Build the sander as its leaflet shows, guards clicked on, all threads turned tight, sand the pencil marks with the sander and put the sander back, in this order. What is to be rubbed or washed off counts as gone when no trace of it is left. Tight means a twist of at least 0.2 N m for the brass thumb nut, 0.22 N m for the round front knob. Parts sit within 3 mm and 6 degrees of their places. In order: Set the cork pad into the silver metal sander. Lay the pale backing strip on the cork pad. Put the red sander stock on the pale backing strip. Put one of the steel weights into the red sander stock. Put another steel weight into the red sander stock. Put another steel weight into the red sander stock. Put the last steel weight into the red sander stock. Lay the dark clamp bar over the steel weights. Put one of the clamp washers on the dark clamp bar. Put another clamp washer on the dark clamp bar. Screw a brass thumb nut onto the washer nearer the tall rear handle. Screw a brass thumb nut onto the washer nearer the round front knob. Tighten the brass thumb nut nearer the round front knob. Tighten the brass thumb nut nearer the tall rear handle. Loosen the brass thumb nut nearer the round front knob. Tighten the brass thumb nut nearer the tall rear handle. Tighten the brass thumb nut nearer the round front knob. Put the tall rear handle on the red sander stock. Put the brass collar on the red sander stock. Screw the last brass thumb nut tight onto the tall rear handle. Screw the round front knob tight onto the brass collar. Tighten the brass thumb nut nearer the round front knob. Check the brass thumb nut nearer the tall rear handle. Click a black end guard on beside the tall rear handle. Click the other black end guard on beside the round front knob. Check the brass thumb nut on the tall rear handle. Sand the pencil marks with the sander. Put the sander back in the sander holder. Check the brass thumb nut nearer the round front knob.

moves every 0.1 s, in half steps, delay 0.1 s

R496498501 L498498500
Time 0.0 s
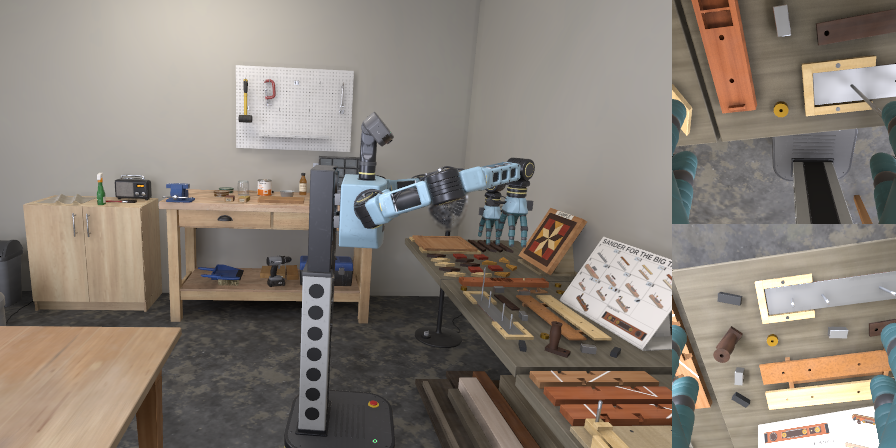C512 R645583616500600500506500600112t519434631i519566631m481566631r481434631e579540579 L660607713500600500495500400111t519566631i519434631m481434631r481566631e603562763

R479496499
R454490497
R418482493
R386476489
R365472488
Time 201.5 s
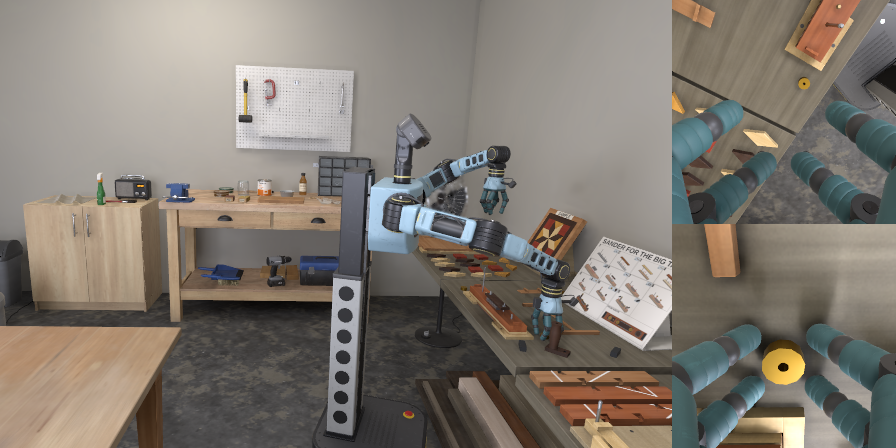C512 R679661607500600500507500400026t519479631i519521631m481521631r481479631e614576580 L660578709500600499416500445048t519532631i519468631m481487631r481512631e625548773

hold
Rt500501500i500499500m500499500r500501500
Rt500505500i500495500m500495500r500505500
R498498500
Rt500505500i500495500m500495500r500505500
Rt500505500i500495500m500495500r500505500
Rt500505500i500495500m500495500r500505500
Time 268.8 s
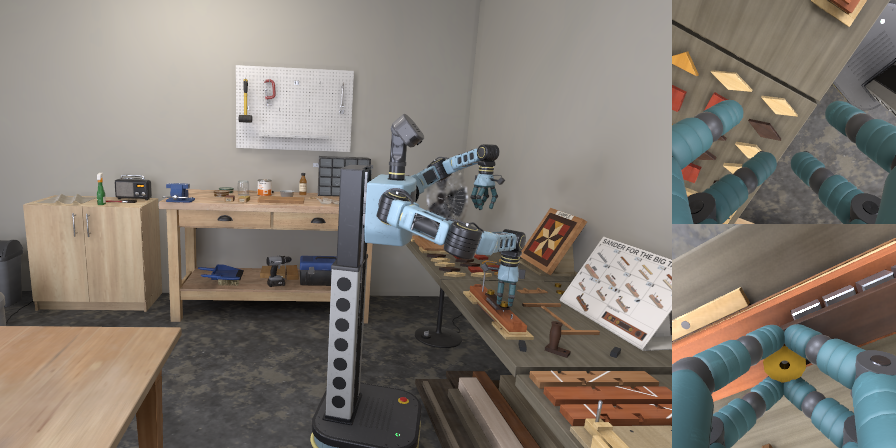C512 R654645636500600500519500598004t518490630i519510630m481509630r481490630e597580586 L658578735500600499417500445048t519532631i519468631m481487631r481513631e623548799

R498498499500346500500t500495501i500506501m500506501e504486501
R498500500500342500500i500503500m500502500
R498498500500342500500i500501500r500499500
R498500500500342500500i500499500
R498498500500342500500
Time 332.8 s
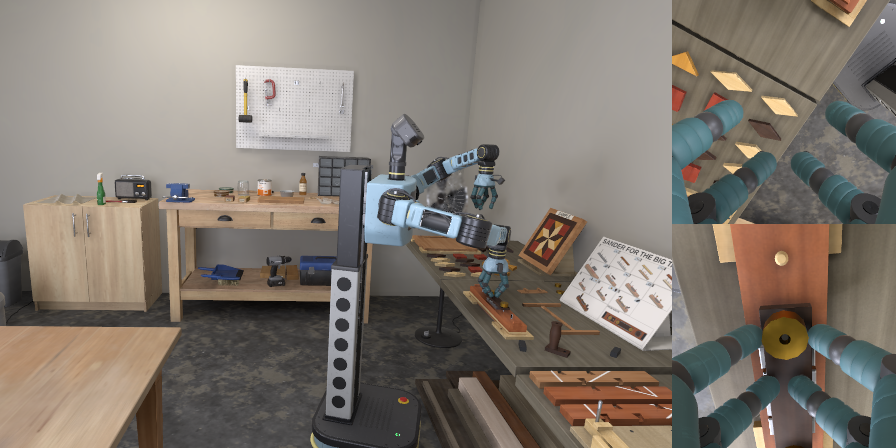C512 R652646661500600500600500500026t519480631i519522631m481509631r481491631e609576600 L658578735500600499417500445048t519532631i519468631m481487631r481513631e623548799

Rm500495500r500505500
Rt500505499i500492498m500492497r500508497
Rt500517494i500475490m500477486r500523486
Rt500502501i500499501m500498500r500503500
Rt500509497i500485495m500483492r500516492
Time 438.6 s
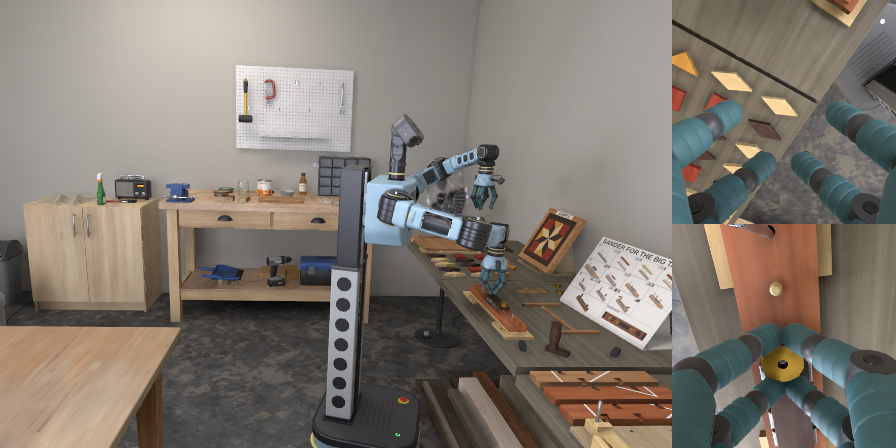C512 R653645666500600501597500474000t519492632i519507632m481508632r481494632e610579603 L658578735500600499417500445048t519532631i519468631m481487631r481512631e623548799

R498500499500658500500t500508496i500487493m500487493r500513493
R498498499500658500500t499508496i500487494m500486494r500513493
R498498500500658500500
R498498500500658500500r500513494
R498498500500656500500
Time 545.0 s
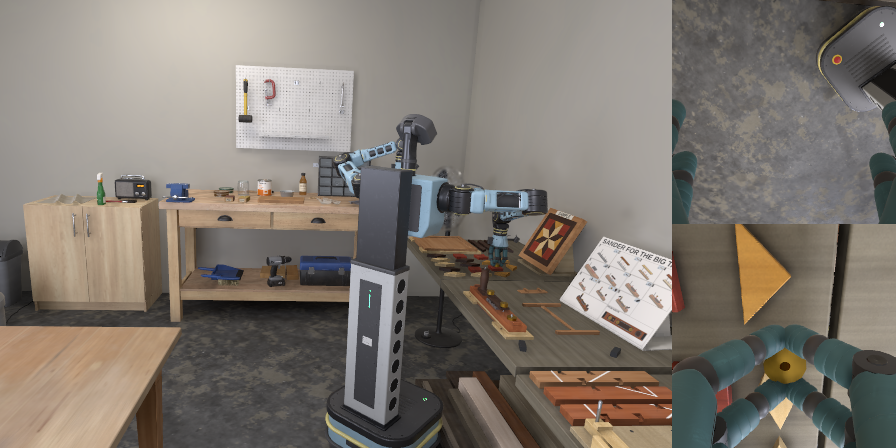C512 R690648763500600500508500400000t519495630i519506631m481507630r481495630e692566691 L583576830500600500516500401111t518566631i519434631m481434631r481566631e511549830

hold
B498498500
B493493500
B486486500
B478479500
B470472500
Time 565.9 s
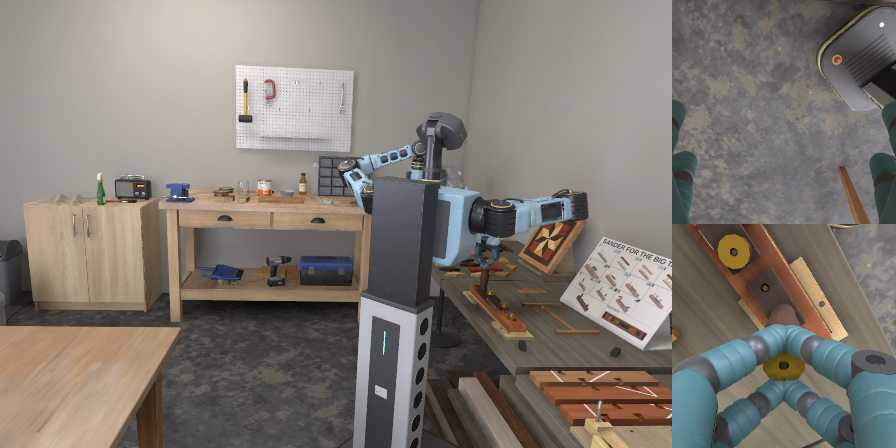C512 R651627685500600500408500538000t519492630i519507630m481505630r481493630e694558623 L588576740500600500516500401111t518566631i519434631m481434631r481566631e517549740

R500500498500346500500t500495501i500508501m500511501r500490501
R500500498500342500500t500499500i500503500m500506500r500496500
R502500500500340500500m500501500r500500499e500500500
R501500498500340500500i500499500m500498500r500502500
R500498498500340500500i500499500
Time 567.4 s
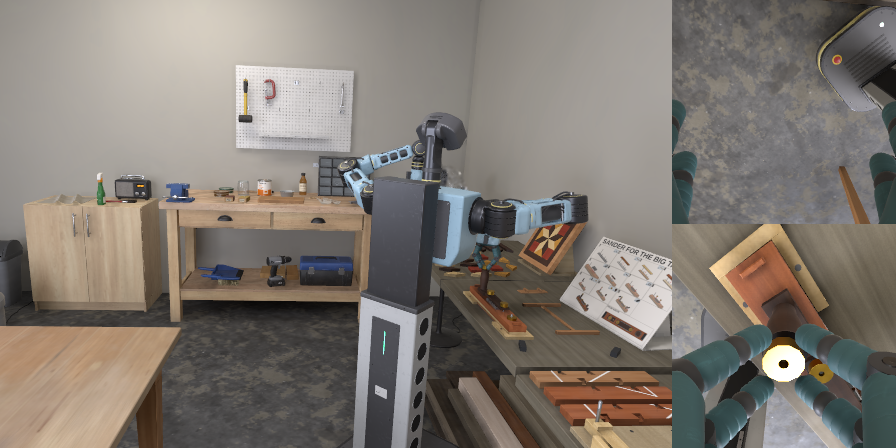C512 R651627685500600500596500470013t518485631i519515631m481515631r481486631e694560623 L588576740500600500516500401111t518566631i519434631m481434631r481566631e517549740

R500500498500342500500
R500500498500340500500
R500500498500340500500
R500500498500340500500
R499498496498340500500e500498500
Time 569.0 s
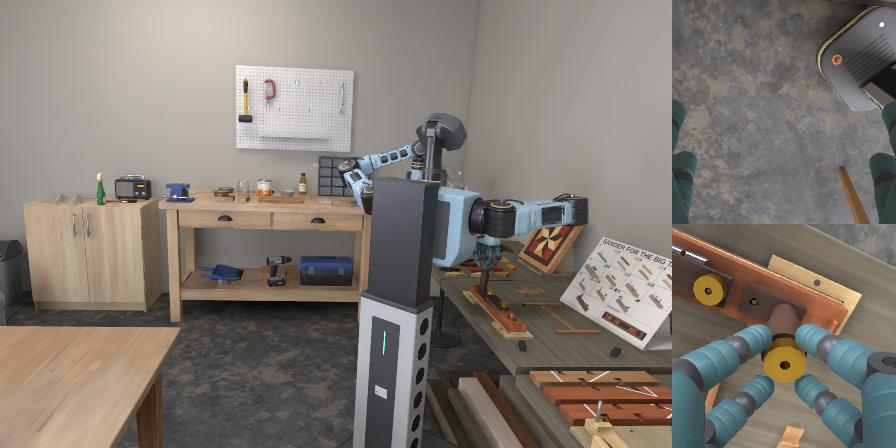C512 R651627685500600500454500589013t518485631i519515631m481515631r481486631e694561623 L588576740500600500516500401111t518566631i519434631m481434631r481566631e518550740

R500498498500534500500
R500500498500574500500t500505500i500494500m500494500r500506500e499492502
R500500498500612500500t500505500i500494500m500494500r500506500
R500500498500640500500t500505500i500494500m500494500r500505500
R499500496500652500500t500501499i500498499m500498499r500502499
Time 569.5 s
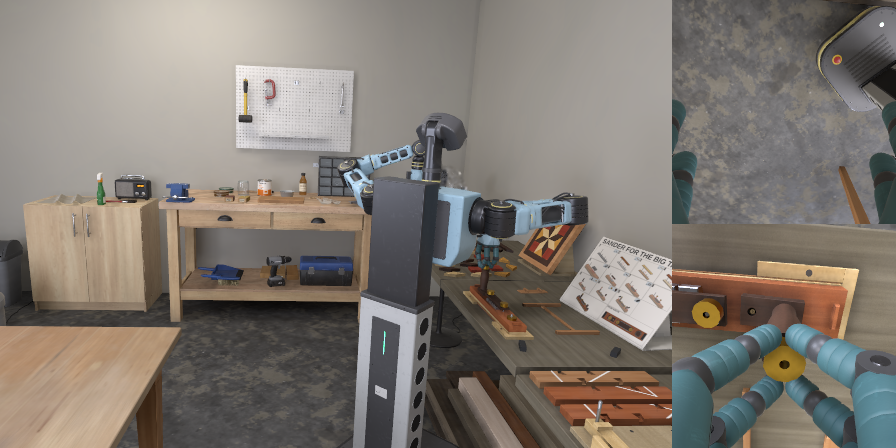C512 R651627685500600500504500600000t518492631i519507631m481508632r481493632e694560623 L588576740500600500516500401111t518566631i519434631m481434631r481566631e518549740

R499500496500656500500t500504498i500494497m500493497r500507497
R499500496500658500500t500507496i500490494m500488493r500511494
R500500498502660500500t500509496i500488494m500486493r500513493e500496500
R500498498502660500500r500512494
R500498498501660498500
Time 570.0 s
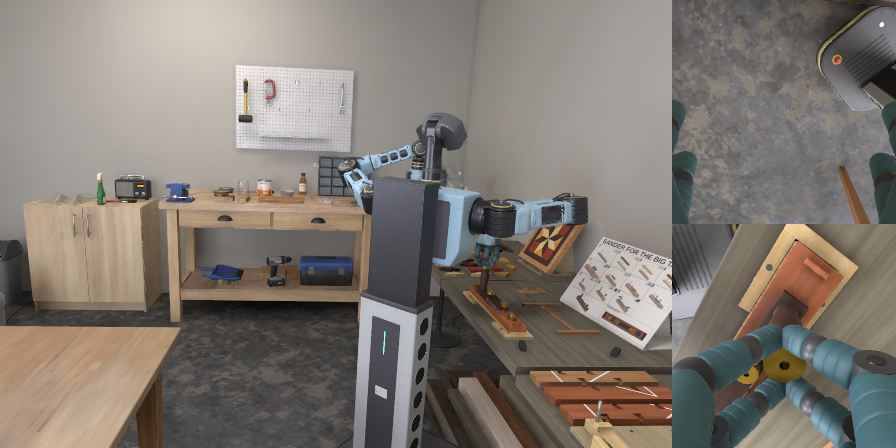C512 R651627685500600500590500544000t519493630i519505630m481507631r481495630e694560623 L588576740500600500516500401111t518566631i519434631m481434631r481566631e517549740

R501498496500660500500
R501498498500660500500e500498500
R501498496500660500500
R499498496500660498500
R499498496500660498500e499492502
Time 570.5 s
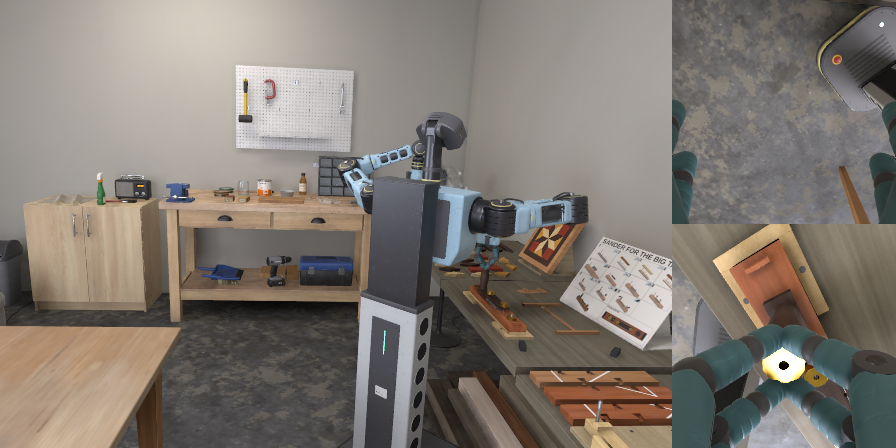C512 R651627685500600500580500440000t519493630i519505630m481507631r481495630e694560623 L588576740500600500516500401111t518566631i519434631m481434631r481566631e517549740

R500498498500660498500i500489495
R500498498502660500500
R500498498502660500500
R499498496502660500500
R499498496500660500500e499496502
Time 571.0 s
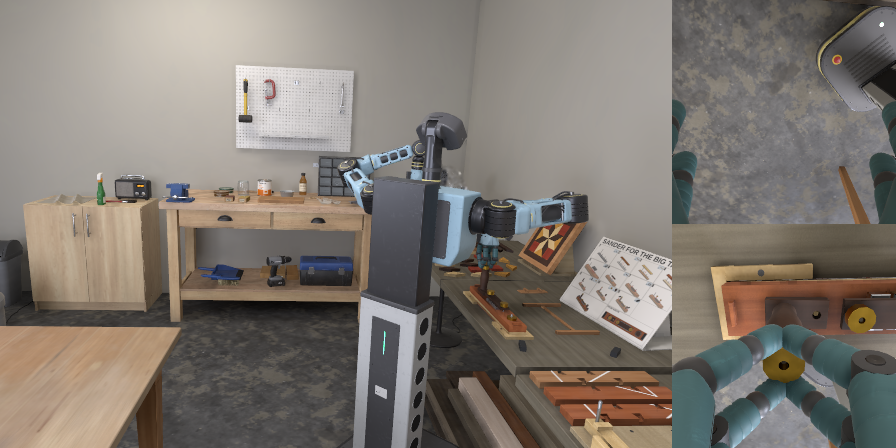C512 R651627685500600500484500401000t519493630i519505630m481507631r481495630e694559623 L588576740500600500516500401111t518566631i519434631m481434631r481566631e517549740

R499498496500660500500
R500498498500660500500
R500498498500660500500e499494502
R500498498500660500500
R499498496500660500500
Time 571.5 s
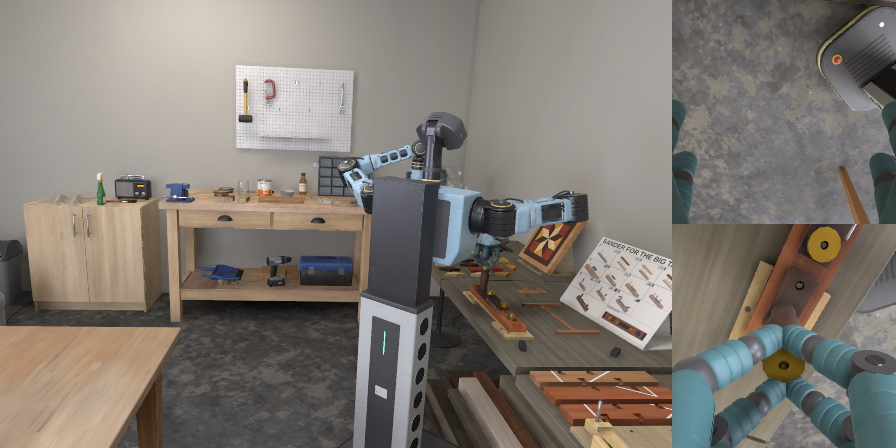C512 R651627685500600500405500469000t519493630i519505630m481507631r481495630e694558623 L588576740500600500516500401111t518566631i519434631m481434631r481566631e517549740

R499498496500660500500e497490503
R499498496500652500500
R499498496500610500500
R499498496500564500500
hold
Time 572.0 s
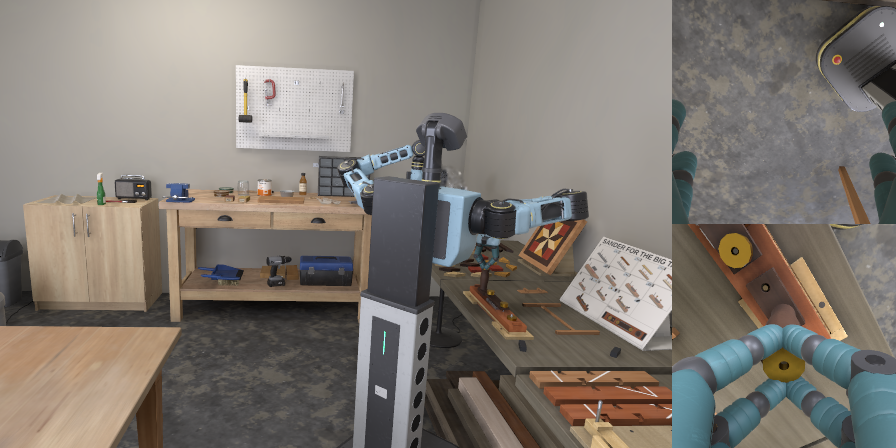C512 R651627685500600500416500555000t519494630i519505630m481507631r481495630e694557623 L588576740500600500516500401111t518566631i519434631m481434631r481566631e517550740

hold
hold
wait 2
R500498498500486500500t500503499i500496498m500494497r500504498
R499498496500468500500t500499500i500502500m500501500r500498500
R499498496500428500500t500492501i500509501m500508500r500491501
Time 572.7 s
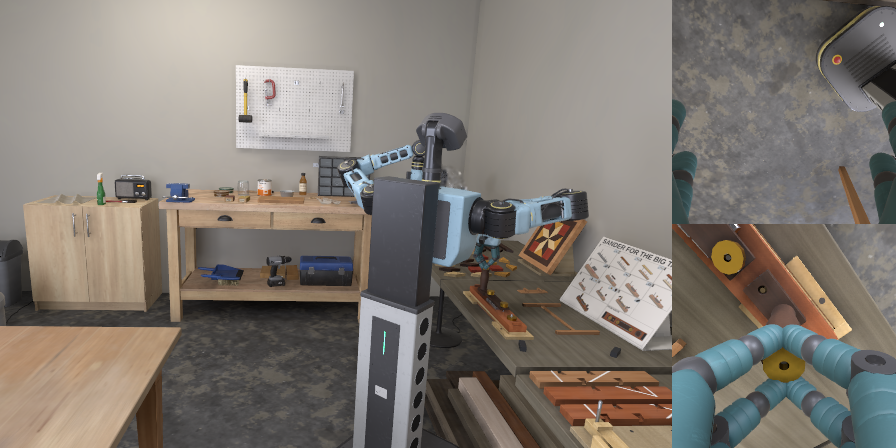C512 R651627685500600500417500555000t519493631i519506630m481507631r481495631e694557623 L588576740500600500516500401111t518566631i519434631m481434631r481566631e517550740

R501498496500388500500
R501500498500360500500r500492500
R500500498500346500500
R500500500500342500500r500498500e500504502
R500498498500342500500
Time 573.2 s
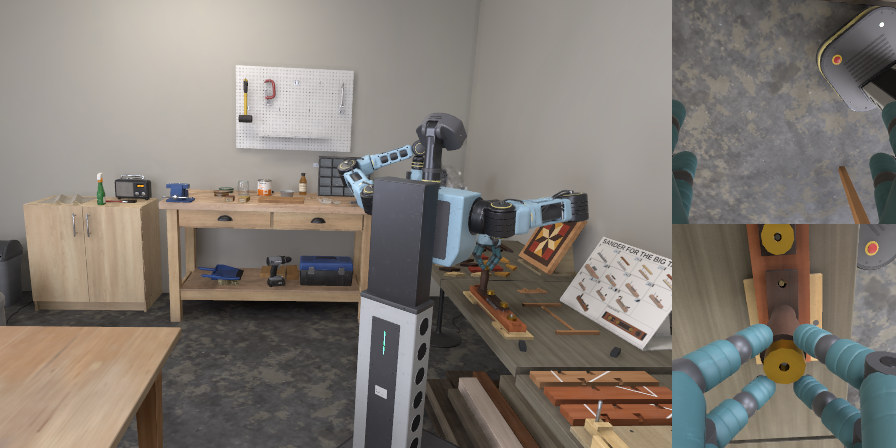C512 R651627685500600500402500478012t519486631i519514631m481514631r481485631e694559623 L588576740500600500516500401111t518566631i519434631m481434631r481566631e518549740

R500498498500340500500
R500498498500340500500
R500500498500340500500e500498500
R500500498500340500500
R500498498500340500500
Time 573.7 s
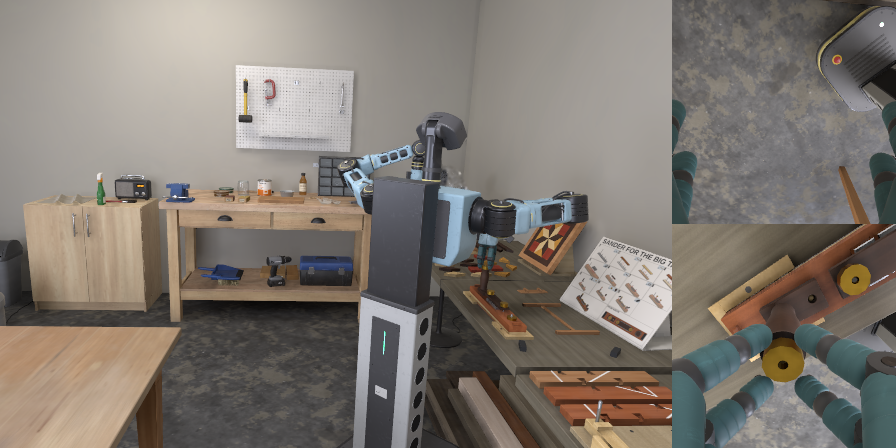C512 R651627685500600500474500403012t519485631i519514631m481515631r481485631e694559623 L588576740500600500516500401111t518566631i519434631m481434631r481566631e517549740

R500498498500340500500
R500498498500340500500
R501500498500340500500
R501500498500342500500e500502500
R499500496500342502500
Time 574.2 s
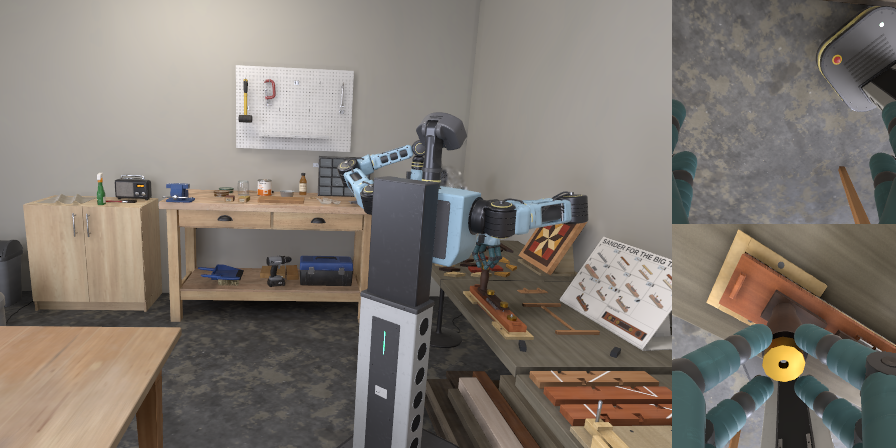C512 R651627685501600500574499433012t519485631i519514631m481515631r481485631e694560623 L588576740500600500516500401111t518566631i519434631m481434631r481566631e517549740

R499500496500340502500
R499498496500340502500
R500498498500340500500e499498502
R500500498500340500500
R500500498500340500500
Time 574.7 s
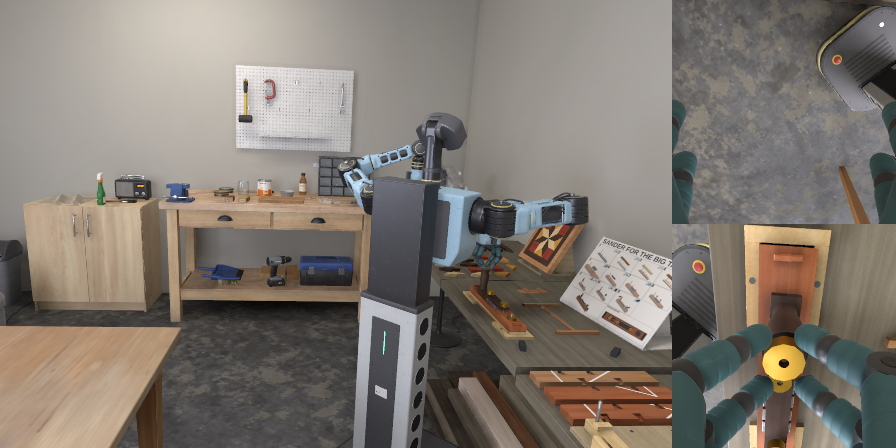C512 R651627685500600500594500535012t519485631i519514631m481515631r481485631e694560623 L589576740500600500516500401111t518566631i519434631m481434631r481566631e518550740

R500498498500340500500
R500498498500340500500
R500500498500340500500
R500500498500342500500e499498502
R500500498500350500500
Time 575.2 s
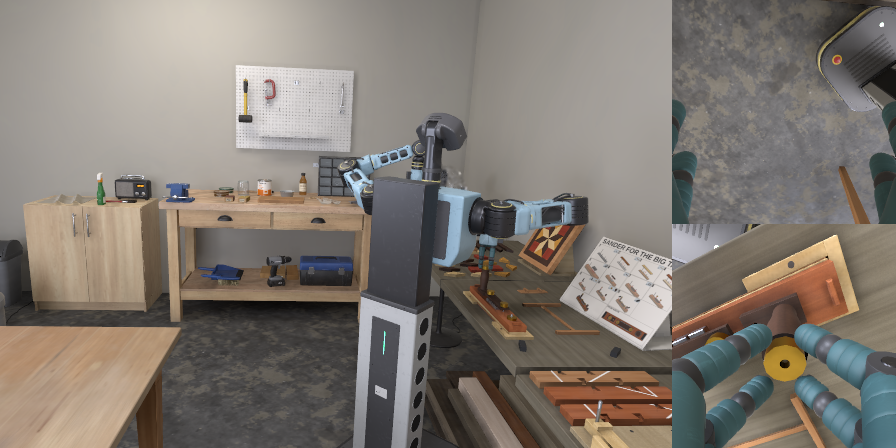C512 R651627685500600500512500599012t519485631i519514631m481515631r481485631e694561623 L588576740500600500516500401111t518566631i519434631m481434631r481566631e518550740

R500498498500390500500
R500500498498436500500
hold
hold
R500498498500498500500
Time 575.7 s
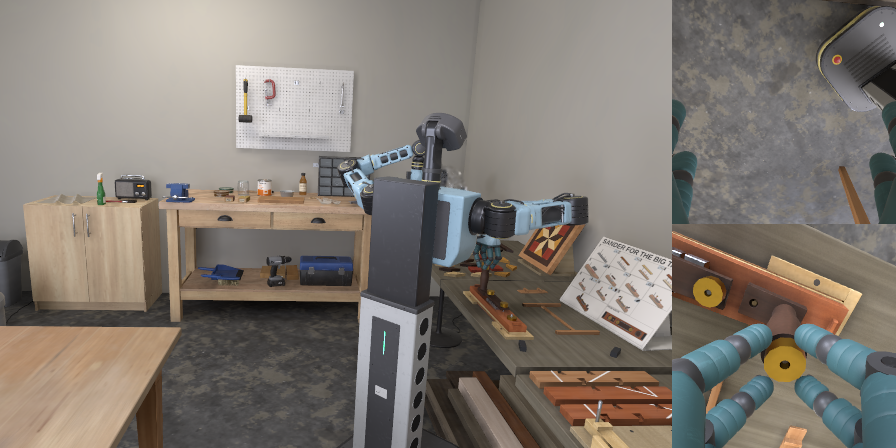C512 R651627685500600500454500589012t519485631i519514631m481515631r481485631e694561623 L588576740500600500516500401111t518566631i519434631m481434631r481566631e518550740

hold
hold
R499500496500514500500t500506500i500494500m500495500r500505500
R500500498500532500500
R500500498500572500500t500506500m500495500r500505500
R500500498502610500500t500506500i500494500m500495500r500505500
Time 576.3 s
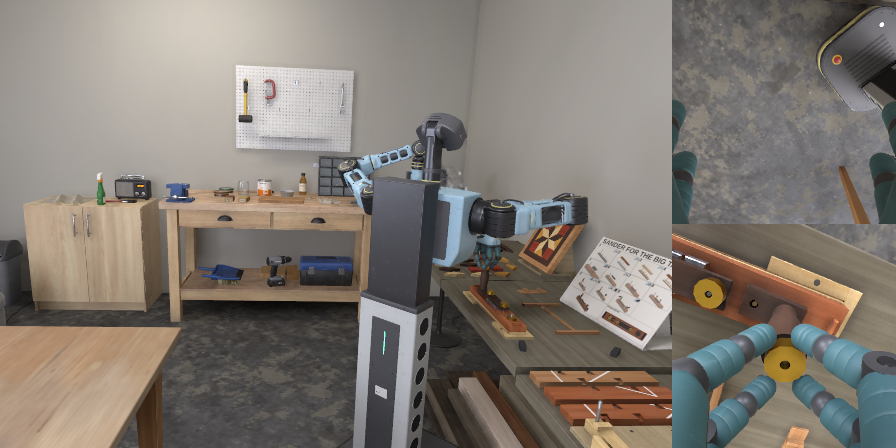C512 R651627685500600499463501593003t519490631i519510631m481511631r481489631e694561623 L588576740500600500516500401111t518566631i519434631m481434631r481566631e518550740

R500500498502640500500t500505500i500495500m500495500r500505500
R500500498502654500500m500495500r500505500e500496500
R501500498500658500500t500503498i500496498m500497498r500503498
R501500498500660500500t500506496i500491495m500492496r500508496
R501500498500660500500t500509495i500487493m500488493r500512493
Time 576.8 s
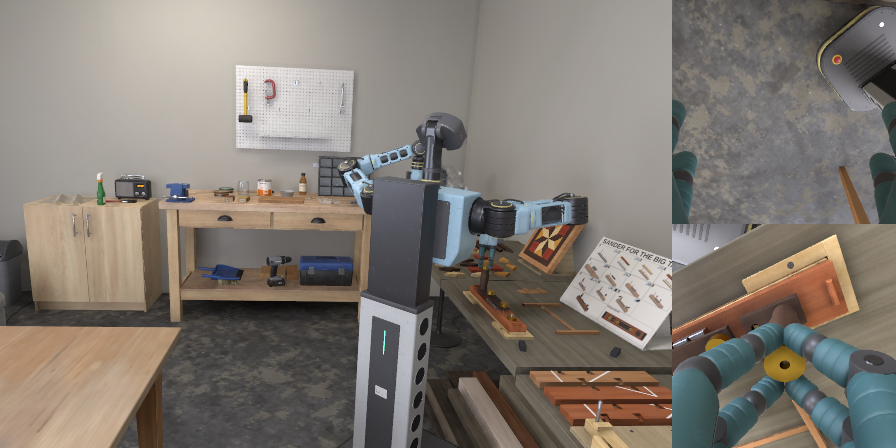C512 R651627685500600500554500584000t519493632i519506632m481508631r481492631e694560623 L588576740500600500516500401111t518566631i519434631m481434631r481566631e517549740

R499500496500660500500t500511495i500485493m500486494r500514494e500498500
R499498496500660500500
R499498496500660498500
R501498496500660498500r500512494
R501498496500660498500e499496502
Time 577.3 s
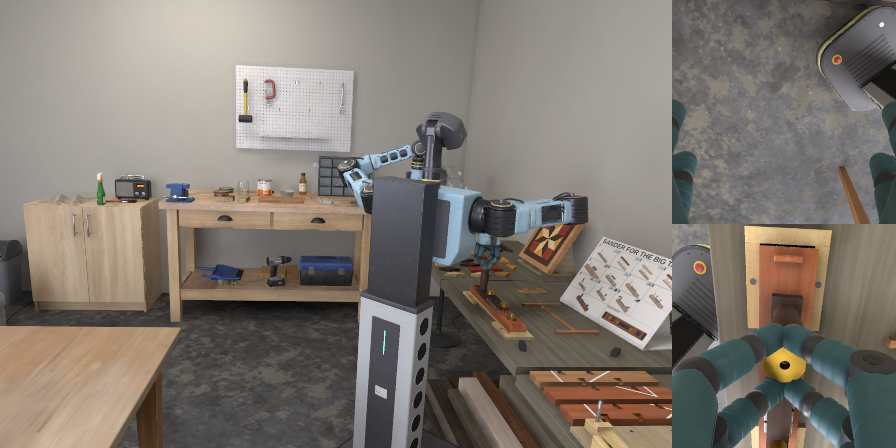C512 R651627685500600500600500491000t519494631i519505631m481506631r481494631e694560623 L588576740500600500516500401111t518566631i519434631m481434631r481566631e517549740

R501498496502660500500
R499500496502660500500
R499500496500660500500e499494502
R499500496500660500500
R499498496500660500500
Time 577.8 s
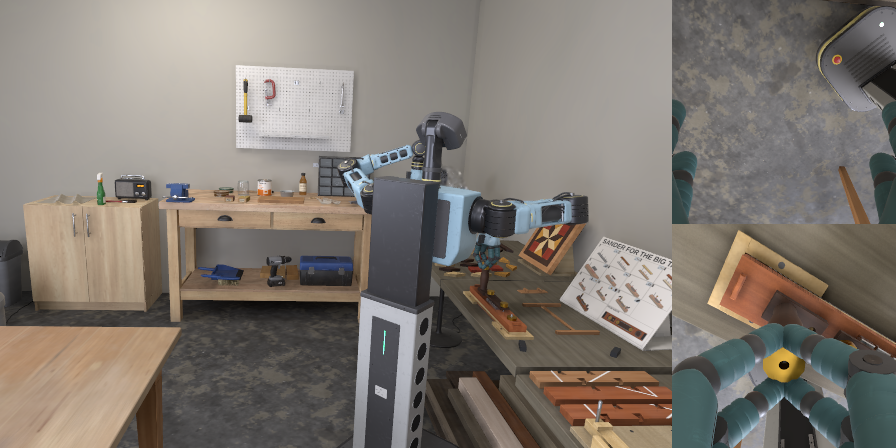C512 R651627685500600500538500407000t519494631i519505631m481506631r481494631e694559623 L588576740500600500516500401111t518566631i519434631m481434631r481566631e517549740

R499498496500660498500
R499498496500660500500e497492503
R499498496500660500500
R499498496500658500500
R499498496500658500500
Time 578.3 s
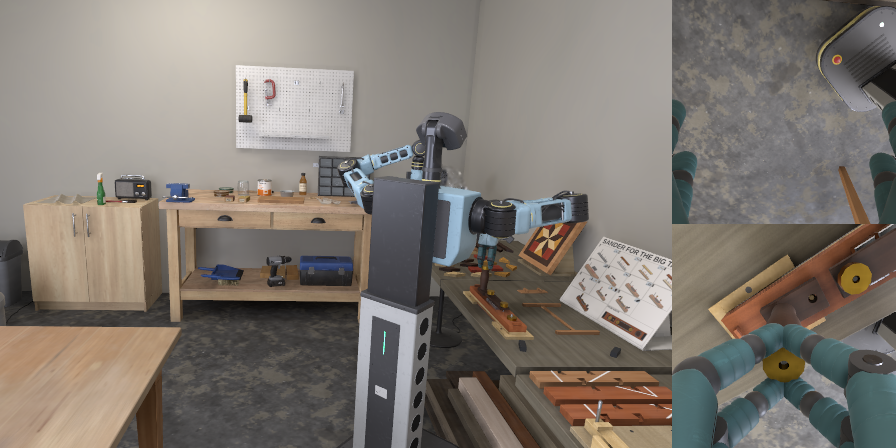C512 R651627685500600500435500424000t519494631i519505631m481506631r481494631e694558623 L588576740500600500516500401111t518566631i519434631m481434631r481566631e518550740

R500498498500660500500
R499498496500660500500
R499498496500660500500
R499498496500652500500e499492502
R499498496500612500500
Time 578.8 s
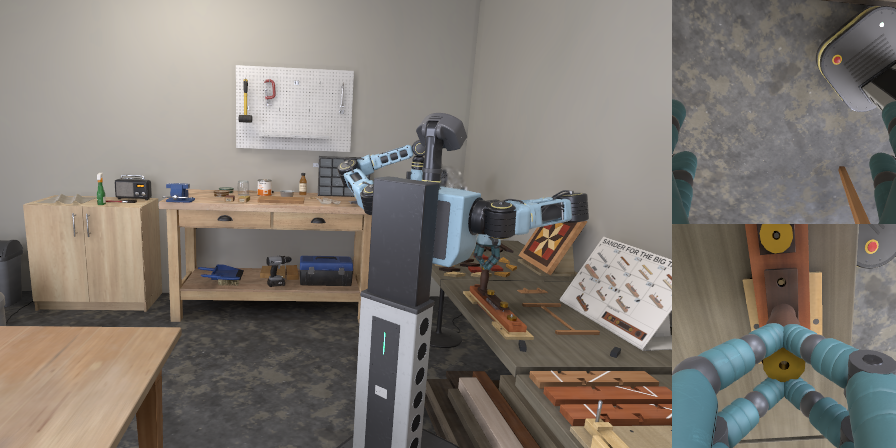C512 R651627685500600500403500522000t519494631i519505631m481506631r481494631e694558623 L589576740500600500516500401111t518566631i519434631m481434631r481566631e518550740

hold
R499498496500526500500
hold
hold
hold
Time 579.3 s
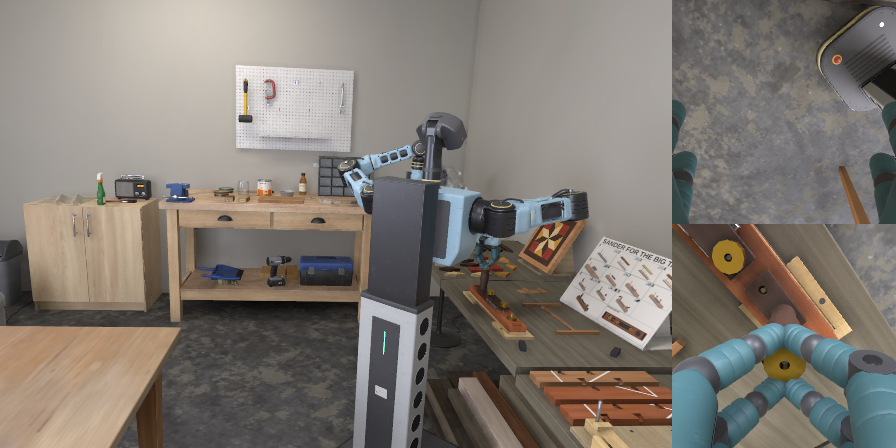C512 R651627685500600500418500557000t519494631i519505631m481506631r481494631e694557623 L588576740500600500516500401111t518566631i519434631m481434631r481566631e517549740

hold
R500498498500486500500t499509496i500488494m500490495r500511495
R500498498500468500500t499502498i500497497m500497497r500503497
R500498498500428500500t500494500i500506499m500506500r500494500
R499498496500390500500t500491500i500509500m500509501r500492500
R499498496500360500500m500509501
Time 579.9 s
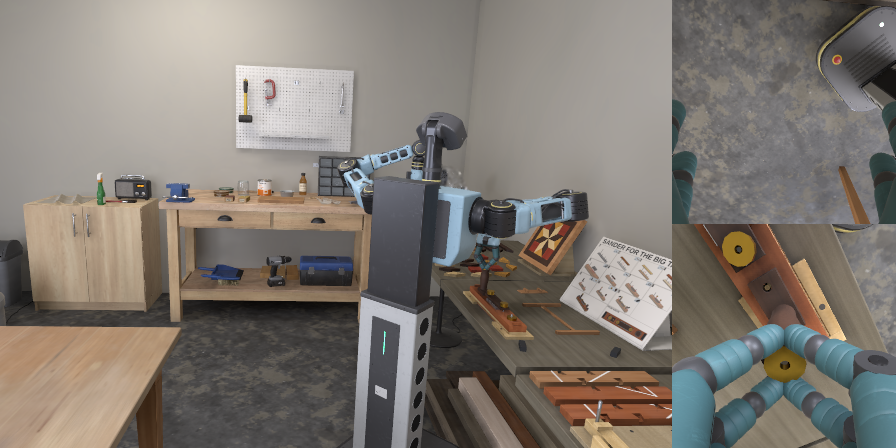C512 R651627685500600499405500530003t519490631i519509631m481509630r481490630e694558623 L589576740500600500516500401111t518566631i519434631m481434631r481566631e517549740

R499498496500346500500m500507501r500495501
R500500498500342500500m500503500e500500500
R500500500500340500500m500501500r500499500
R500500500500340500500m500499500
R500498498500340502500
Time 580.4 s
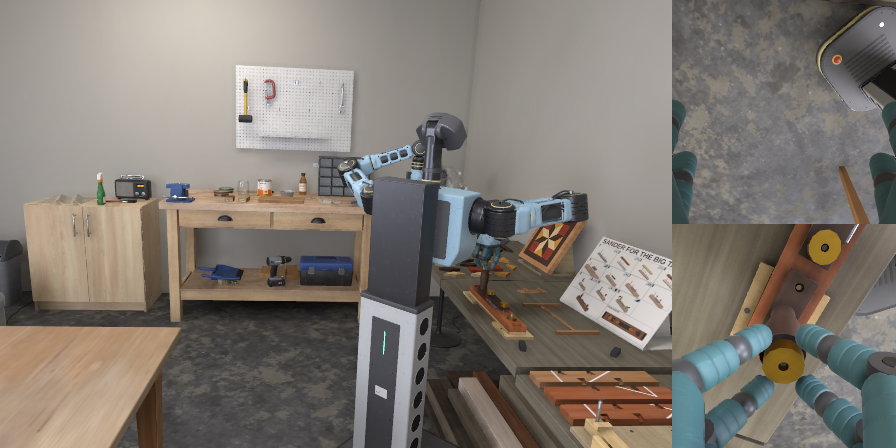C512 R651627685500600500428500431013t519485631i519515631m481515631r481486631e694558623 L589576740500600500516500401111t518566631i519434631m481434631r481566631e518550740

R500500498500340502500
R499500496500342500500e500500500
R500500498500342500500
R500498498500340500500
R500498498500340500500
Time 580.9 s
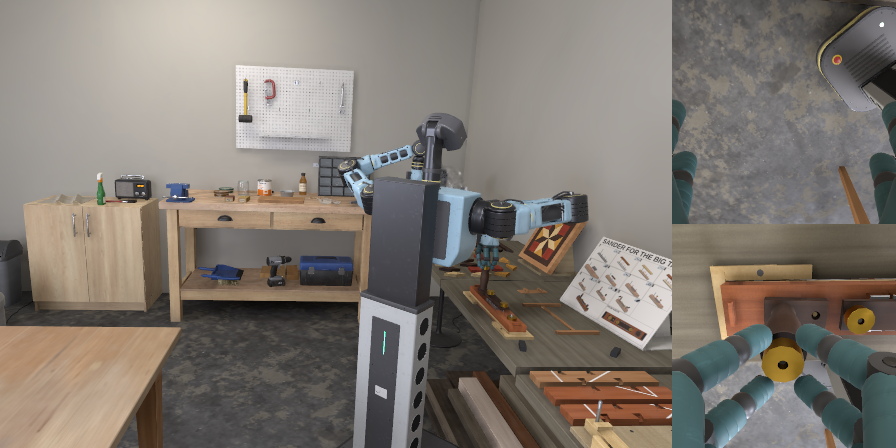C512 R651627685500600499528499404013t519485631i519515631m481514631r481486631e694559623 L588576740500600500516500401111t518566631i519434631m481434631r481566631e518550740

R500500498500340500500
R500500498500340502500e500500500
R500500498500340502500
R500498498500340502500
R500498498500340500500
